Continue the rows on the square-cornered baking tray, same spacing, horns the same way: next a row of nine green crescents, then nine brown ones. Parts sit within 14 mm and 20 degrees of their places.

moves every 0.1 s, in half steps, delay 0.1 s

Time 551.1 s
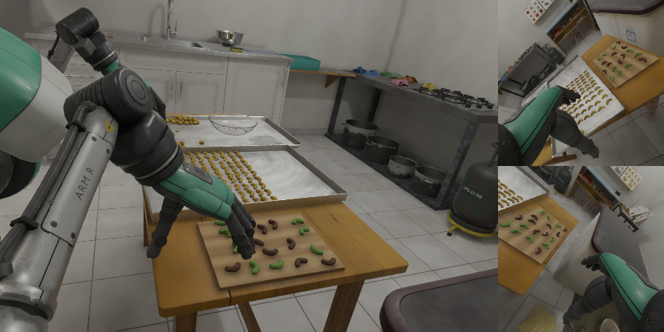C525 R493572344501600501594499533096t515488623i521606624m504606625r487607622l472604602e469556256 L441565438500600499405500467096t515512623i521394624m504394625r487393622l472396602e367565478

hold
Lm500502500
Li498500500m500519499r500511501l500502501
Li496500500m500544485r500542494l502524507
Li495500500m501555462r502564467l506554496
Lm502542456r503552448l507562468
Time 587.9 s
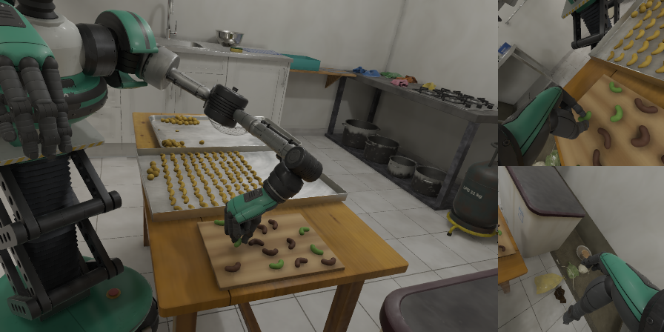C525 R444537345501600500577499437096t515488623i521606624m504606625r487607622l472604602e359533327 L511609402500600500599500511000t515465625i516444626m506456567r490460560l479460554e493557470

hold
hold
hold
L504482514
L508470532500496500500
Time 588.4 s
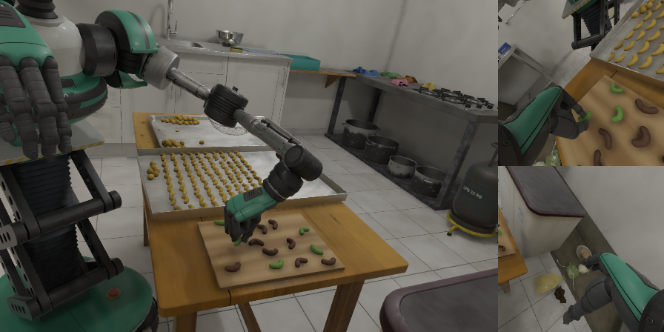C525 R444537345501600500577499437096t515488623i521606624m504606625r487607622l472604602e359533327 L511609402500600500599500511000t515465625i517444626m506456566r490459560l478459554e493557470

L517470565500492500500i501506498r500499499
L522482593500488500500e512492593
L527492609502488501500e506490604
L527498611501486503500e498488601
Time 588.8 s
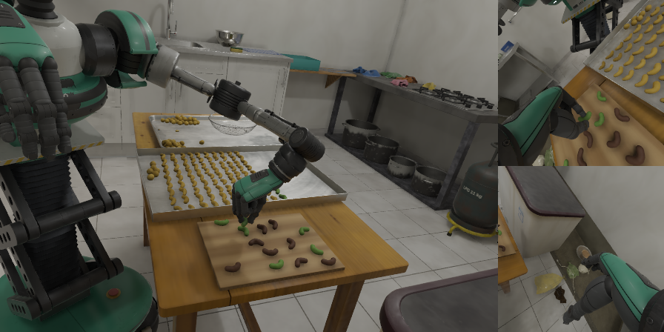C525 R444537345501600500577499437096t515488623i521606624m504606625r487607622l472604602e359533327 L514604416501600500599499516000t515465625i517444626m506456566r490459559l478460554e495556483

L527500611501486503500
L527498611500486500500t501493498i500506498
L526500613500488500500
L526500613500488500500
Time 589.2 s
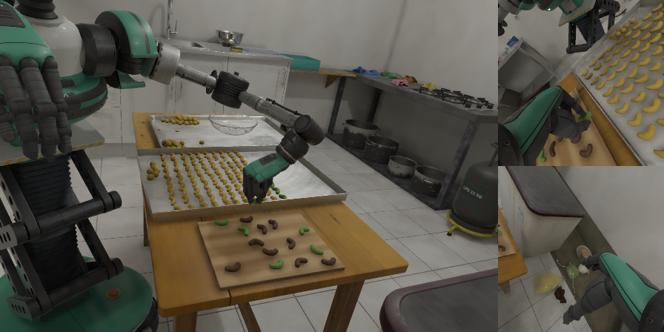C525 R444537345501600500577499437096t515488623i521606624m504606625r487607622l472604602e359533327 L519604439501600500597499526000t515465625i516444626m506456566r490459559l478460554e494553503

L526500613501486503500
L527498611502486501500
L527500611502486501500
L527498611502488501500
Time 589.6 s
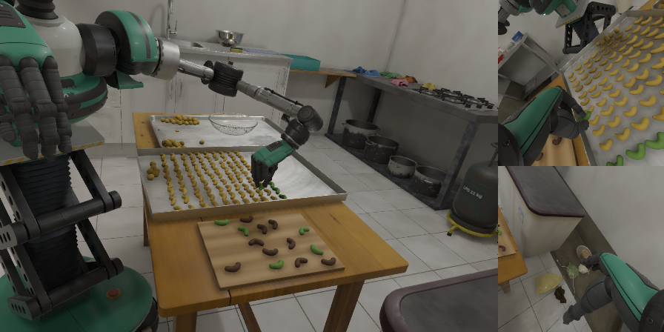C525 R444537345501600500577499437096t515488623i521606624m504606625r487607622l472604602e359533327 L524604461501600500594500535000t515465624i516444626m506456566r490459559l478460554e489548519

L526500613502488501500
L524500612500488500500
L525508609500492500500
L522516599
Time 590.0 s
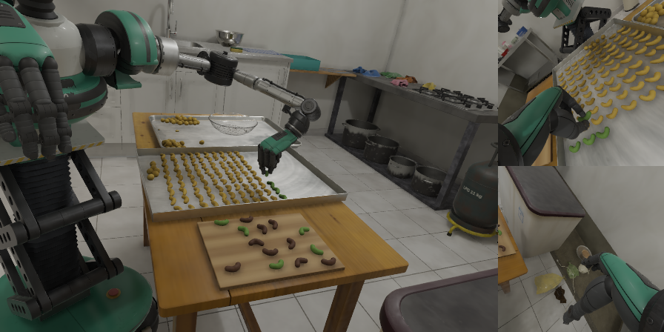C525 R444537345501600500577499437096t515488623i521606624m504606625r487607622l472604602e359533327 L530604484500600500590500543000t515465624i516444626m506456566r490459559l478460554e484542529

L516534569
L508548539502500501500
L502548513
L499536504t501495499i501505499
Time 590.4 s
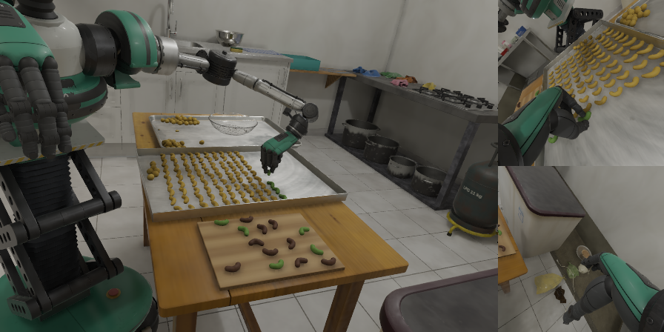C525 R444537345501600500577499437096t515488623i521606624m504606625r487607622l472604602e359533327 L533611497500600500590500543000t515465624i516444626m506456566r490459559l478460554e482542531

L500520500t500498500i500502500
L500510500t500501500i500499500
Lt500502500
L502500501t500502499i500498499
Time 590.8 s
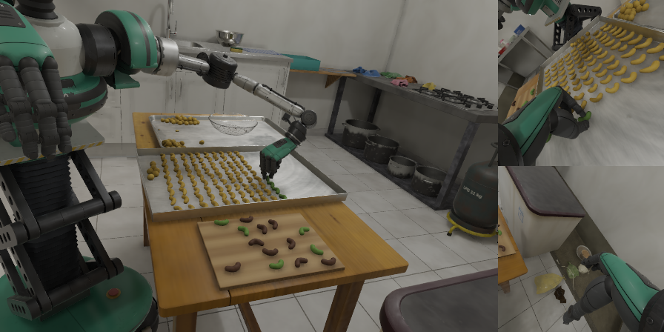C525 R444537345501600500577499437096t515488623i521606624m504606625r487607622l472604602e359533327 L533615497500600500590500543000t515465625i516443627m506456566r490459559l478460554e483544530

Lt500502500i500497500
Lt500505500i499492500m500500501r500500501l500500501
Lt500504500i499494500m500500504r500501504l500501502
Lt500502500m500500505r500501505l500501504
